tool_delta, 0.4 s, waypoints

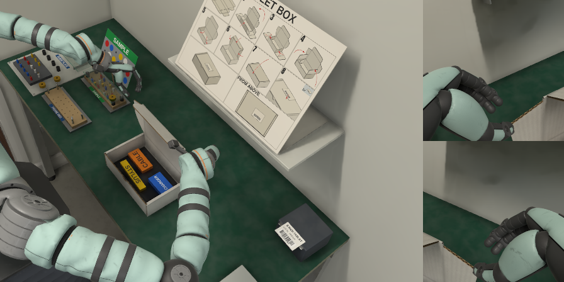R 31 999 780, -32 87 39, 78 0 62, 22, tips 13 22 104, 18 57 105, 4 57 105. L -183 999 1040, 32 86 -38, -78 1 -63, 23, tips 13 -22 104, 18 -57 105, 4 -57 105. Base. Camera 1216, 5 76 65, 100 -6 0

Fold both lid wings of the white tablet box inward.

R498493541498500499501t500500500i500500500m500500500 L502501543500500501500t500500500i500500500m500500500 B500500500
